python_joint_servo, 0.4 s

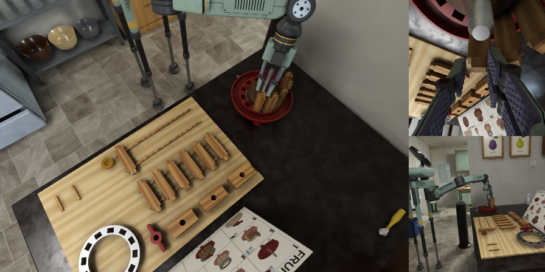R joints 26 112 -94 75 -90 99 -78, 853 58 945, 21 -33 -92, 82 58 -2, 25. Torso joints 589. Base. Camera 1126 -355 1551, -34 22 -91, 53 85 0
arm.servo_j([0.446, 1.963, -1.634, 1.316, -1.570, 1.722, -1.363])
arm.gripper.move(0.025)
torso.move(0.589)
base.move(0.000, 0.000, 0.000)

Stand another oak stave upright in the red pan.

arm.servo_j([0.667, 1.947, -1.490, 1.259, -1.331, 1.802, -1.168])
